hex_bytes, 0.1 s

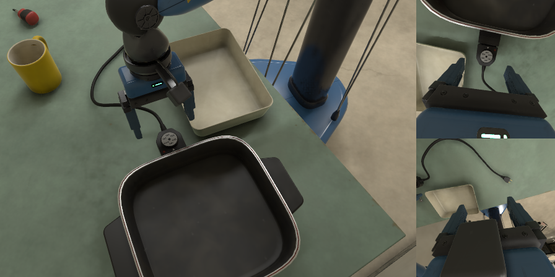R -143 344 632, 0 100 0, -39 0 92, 94. L -84 502 334, 5 99 -14, -92 -1 -40, 89. Camera 1403, 0 86 51, 100 1 0

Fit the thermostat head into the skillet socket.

8008008008008008000007E080476680680C802000
